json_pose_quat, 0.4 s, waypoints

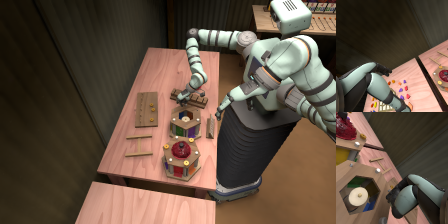R 422 -143 1049, 0 0 -100, 100 -2 0, 0, tips 18 37 67, 14 40 105, 5 36 62. L 420 343 1529, 0 0 -100, -100 0 0, 81, tips 13 10 103, 18 -89 104, 3 -90 105. Base. Camera 685 683 1987, -13 -64 -76, -97 24 -3
{"right": {"position": [0.422, -0.143, 1.049], "rotation": [0.000, 0.715, 0.699, 0.002], "gripper": 0.000, "thumb": [0.018, 0.037, 0.067], "index": [0.014, 0.040, 0.105], "middle": [0.005, 0.036, 0.062]}, "left": {"position": [0.420, 0.343, 1.529], "rotation": [0.001, -0.707, 0.707, -0.002], "gripper": 0.081, "thumb": [0.013, 0.010, 0.103], "index": [0.018, -0.089, 0.104], "middle": [0.003, -0.090, 0.105]}, "base": [0.000, 0.000, 0.000]}

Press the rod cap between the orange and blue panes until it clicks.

{"right": {"position": [0.389, -0.175, 1.038], "rotation": [-0.003, 0.715, 0.699, 0.000], "thumb": [0.019, 0.038, 0.069], "middle": [0.005, 0.037, 0.062]}, "left": {"position": [0.421, 0.343, 1.529], "rotation": [0.000, -0.707, 0.707, 0.001]}}
